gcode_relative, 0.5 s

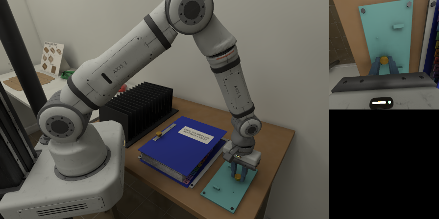R 561 -15 19, -1 0 -100, -66 75 0, 23. Base. Camera 275 -510 609, 8 87 -49, 99 -14 -8

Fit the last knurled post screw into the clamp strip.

G91 G1 X-16.4 Y24.5 Z66.1 A0.2 B-0.1 C15.9 S0.0
